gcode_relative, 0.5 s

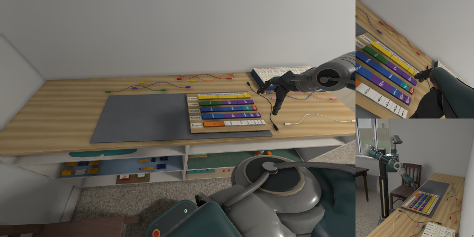R 240 -542 181, 0 0 -100, 87 -50 0, 96, tips 15 -12 123, 24 106 124, 6 106 125, -10 40 66, -21 39 59. Base. Head -32 52. Camera 113 -45 547, 52 -32 -79, -53 -85 0

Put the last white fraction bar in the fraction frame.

M2
